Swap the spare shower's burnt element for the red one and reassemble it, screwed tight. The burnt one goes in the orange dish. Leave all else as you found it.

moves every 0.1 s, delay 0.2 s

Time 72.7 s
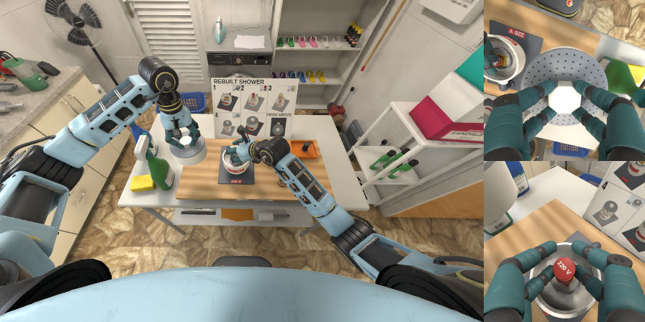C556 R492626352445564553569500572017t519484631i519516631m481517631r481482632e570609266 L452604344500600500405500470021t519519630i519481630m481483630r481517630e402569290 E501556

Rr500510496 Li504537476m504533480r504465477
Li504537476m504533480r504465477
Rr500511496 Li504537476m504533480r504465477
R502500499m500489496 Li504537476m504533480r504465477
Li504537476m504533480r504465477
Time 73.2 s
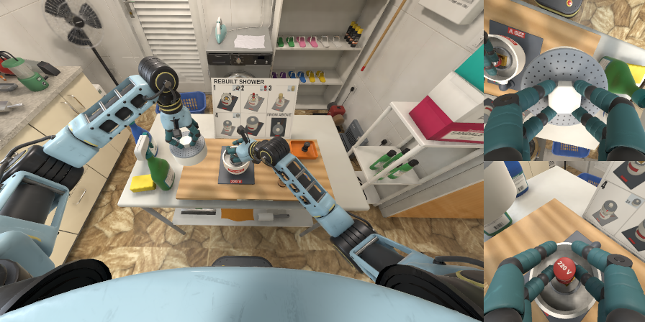C556 R492626352445565553570500572017t519484631i519516631m481518631r481483631e570609266 L452604344500600500405500470021t519519630i519481630m481483630r481517630e402569290 E501556

Li504537476m504533480r504465477
R501499498m500488496r500511496 Li504537476m504533480r504465477
Li504537476m504533480r504465477
Rr500512496 Li504537476m504533480r504465477
Rm500487496 Li504537476m504533480r504465477
R501500499 Li504537476m504533480r504465477
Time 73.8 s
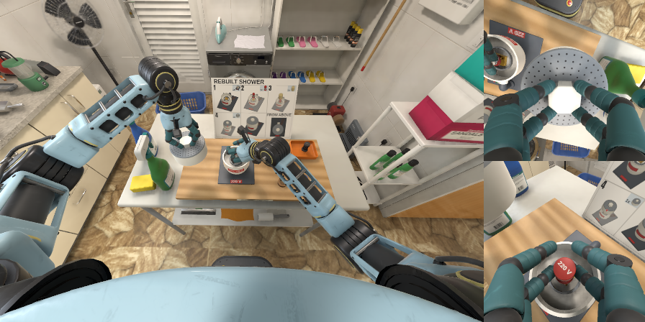C556 R492626352445565553570500572017t519484631i519516631m481517631r481483631e570609265 L452604344500600500405500470021t519519630i519481630m481483630r481517630e402569290 E501556

Li504537476m504533480r504465477
R500502499 Li504537476m504533480r504465477
R500504499m500487495 Li504537476m504533480r504465477
R500506499m500486495 Li504537476m504533480r504465477
R500507499r500513495 Li504537476m504533480r504465477
R501506499 Li504537476m504533480r504465477
R501504499 Li504537476m504533480r504465477
Rr500514495 Li504537476m504533480r504465477
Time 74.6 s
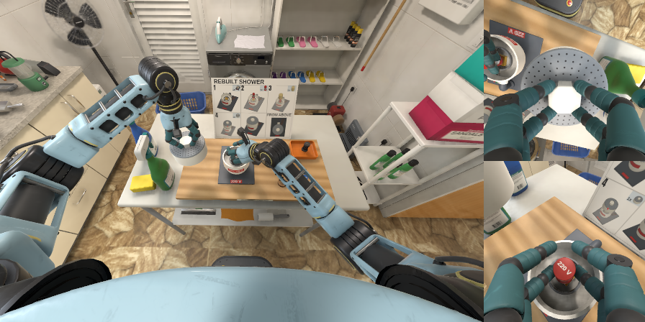C556 R492628352445565553570500572017t519484631i519516631m481517631r481483631e570609265 L452604344500600500405500470021t519519630i519481630m481483630r481517630e402569290 E501556

Rm500485495 Li504537476m504533480r504465477
Li504537476m504533480r504465477
Li504537476m504533480r504465477
Rm500485494 Li504537476m504533480r504465477
Li504537477m504533480r504465477
R500501499r500515495 Li504537477m504533480r504465477
R500502499m500484494 Li504537476m504533480r504465477
R501504499 Li504537476m504533480r504465477
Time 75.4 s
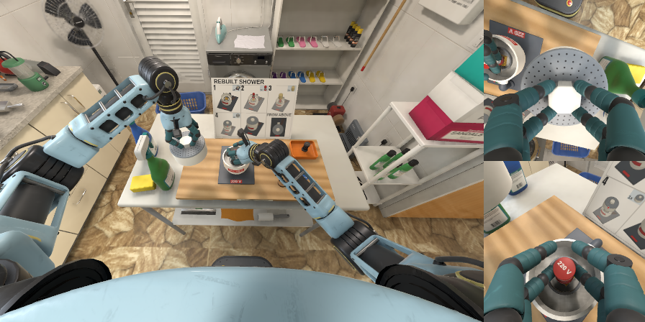C556 R492629352445565553570500572017t519484631i519516631m481517631r481483631e570609265 L452604344500600500405500470021t519519630i519481630m481483630r481517630e402569290 E501556

R501507499 Li504537476m504533480r504465477
R501510499e497503496 Li504537477m504533480r504465477
R500513499r500516494 Li504537477m504533480r504465477
R500512499 Li504537476m504533480r504465477
R500511499 Li504537476m504533480r504465477
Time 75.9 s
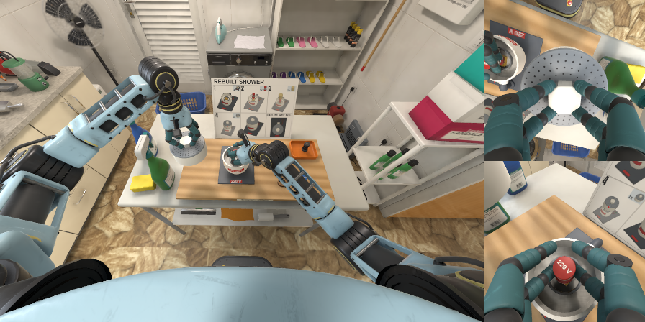C556 R492631352445564553570500572017t519484631i519516631m481517631r481483631e570609265 L452604345500600500405500470021t519519630i519481630m481483630r481517630e402569290 E501556

R501513498m500484494 Li504537476m504533480r504465477
R500511499 Li504537477m504533480r504465477
Rr500516494 Li504537477m504533480r504465477
R500508499r500516494 Li504537477m504533480r504465477
R500505499m500483493 Li504537476m504533480r504465477
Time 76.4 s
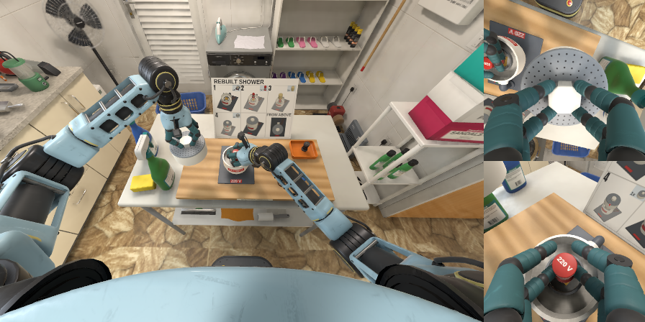C556 R492633353445564554570500572017t519484631i519516631m481517631r481483631e569610264 L452604345500600500405500470021t519519630i519481630m481483630r481517630e402569291 E501556

R500502499 Li504537476m504533480r504465477
R500499499m500482493 Li504537477m504533480r504465477
R500497499500500500500 Li504537477m504533480r504465477
R500495499r500517494 Li504537477m504533480r504465477
R500494499 Li504537476m504533480r504465477
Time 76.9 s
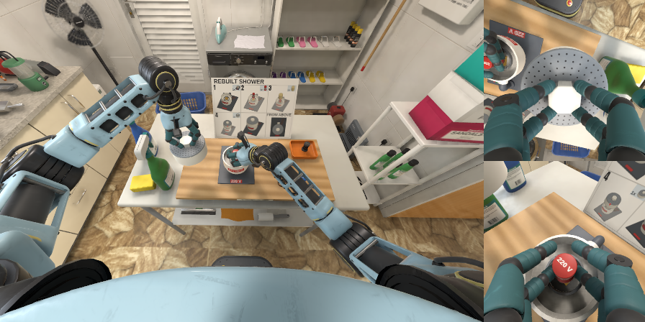C556 R492633352445565553570500572017t519484631i519516631m481517631r481483631e570610264 L452604345500600500405500470021t519519630i519481630m481483630r481517630e402569290 E501556

Rm500481493r500517494 Li504537476m504533480r504465477
Li504537477m504533480r504465477
Rm500481493 Li504537477m504533480r504465477
Rm500481493 Li504537477m504533480r504465477
Rr500518493 Li504537477m504533480r504465477
Rt500497500i500503500m500484493r500516493 Li504537477m504533480r504465477
Rt500490500i500510500m500492495r500507495 Li504537477m504533480r504465477
Rm500494495r500506495 Li504537477m504533480r504465477
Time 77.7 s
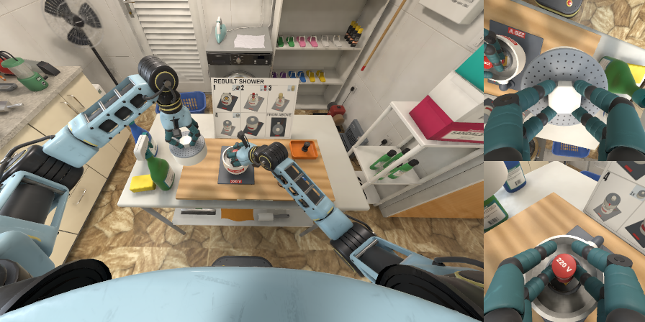C556 R492632352445565553570500572017t519484631i519516631m481517632r481483632e570610264 L452604344500600500405500470021t519519630i519481630m481483630r481517630e401569289 E501556

Rm500495495r500504495 Li504537477m504533480r504465477
R501498498t500498500i500503500m500497496r500503497 Li504537477m504533480r504465477
Rm500498497r500501498 Li504537477m504533480r504465477
Rm500499498r500500499 Li504537477m504533480r504465477
R501496498m500500499r500499500 Li504537477m504533480r504465477
R501492498m500501501r500497501 Li504537477m504533480r504465477
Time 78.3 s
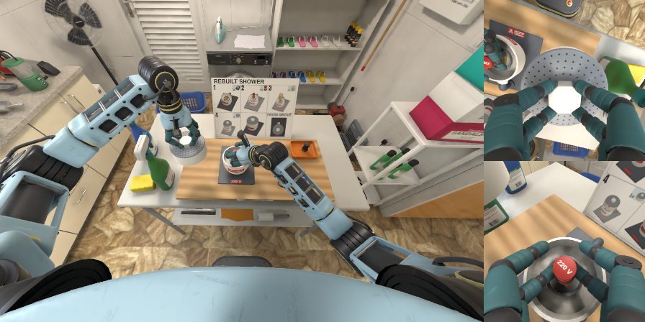C556 R492631352445564553570500572036t519474631i519526631m481518629r481482629e570610264 L452604344500600500405500470021t519519630i519481630m481483630r481517630e402569289 E501556

R501483499m500502501r500496501 Li504537477m504533480r504465477
R501474499m500504502r500494502 Li504537477m504533480r504465477
R502467499m500505502r500494502 Li504537477m504533480r504465477
R504465500500501500500t500498500i500503500m500507502r500494502e498495509 Li504537477m504533480r504465477
R513472503501502500500t500497500i500504500m500507501r500494501e502496506 Li504537477m504533480r504465477
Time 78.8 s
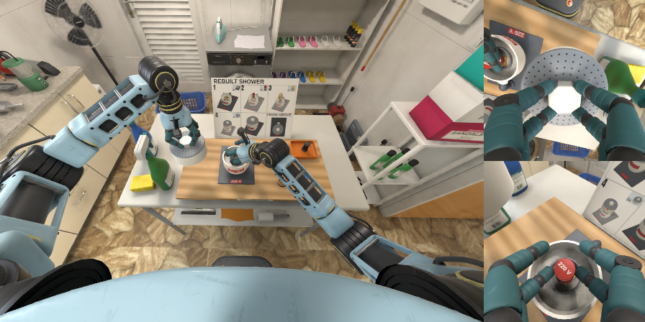C556 R492626352445564553570500572036t519474631i519526631m481521629r481478629e570609265 L452604344500600500405500470021t519519630i519481630m481483630r481517630e402569290 E501556

R525483508501503501500i500503500m500504500r500497500e509497501 Li504537477m504533480r504465477
R539500513502505501500t500494500i500506500m500507500r500493500e518499495 Li504537477m504533480r504465477
R549514516502506502500t500497500i500502500m500503500r500497500e523500489 Li504537477m504533480r504465477
R554524517502507502500t500492500i500508500m500509500r500491500 Li504537477m504533480r504465477
R556529517502508502500t500498500i500503500m500503500r500497500 Li504537477m504533480r504465477
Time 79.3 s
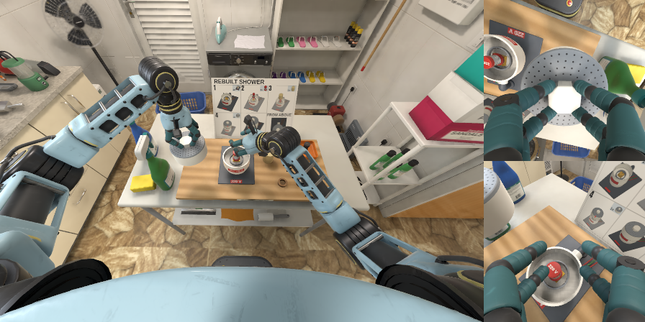C556 R499617355447564556572500569043t519470631i519530631m481529631r481471631e573608267 L452604344500600500405500470021t519519630i519481630m481483630r481517630e402569290 E501556

R553532517502508502500t500493500i500508500m500508500r500492500 Li504537477m504533480r504465477
R549534516502508502500t500495500 Li504537477m504533480r504465477
R539530512502506501500 Li504537477m504533480r504465477
R528524508502505501500 Li504537477m504533480r504465477
R516515504 Li504537477m504533480r504465477
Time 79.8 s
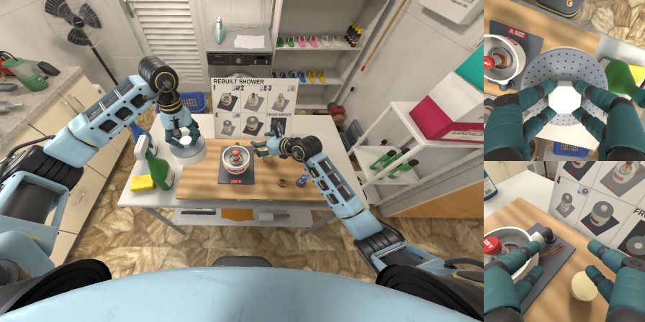C556 R521629363451560563579500561059t519462631i519538631m481538631r481462631e583607261 L452604344500600500405500470021t519519630i519481630m481483630r481517630e401569290 E501556

Li504537477m504533480r504465477
Li504537477m504533480r504465477
Li504537477m504533480r504465477
Li504537477m504533480r504465477
Li504537477m504533480r504465477
